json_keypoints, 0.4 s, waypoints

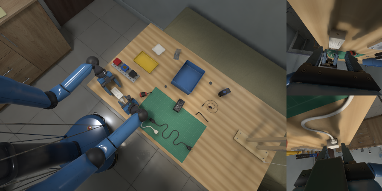R 486 113 46, -26 72 -64, -94 -34 0, 46. L 461 203 65, 24 -69 -68, 94 33 0, 72. Base. Camera 464 -161 1014, 16 25 -96, 91 -42 4
{"right": {"points": [517.0, 26.0, 122.8, 517.0, 123.7, 45.8, 455.1, 101.6, 45.9]}, "left": {"points": [431.9, 285.0, 147.5, 504.5, 217.9, 65.4, 417.8, 187.2, 65.4]}, "base": [0.0, 0.0, 0.000]}

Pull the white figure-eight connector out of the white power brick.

{"right": {"points": [512.4, 36.2, 94.1, 512.5, 134.0, 17.2, 450.6, 111.8, 16.9]}, "left": {"points": [432.6, 281.9, 113.0, 505.2, 214.9, 30.8, 418.5, 184.1, 30.8]}, "base": [0.2, -0.1, 0.000]}
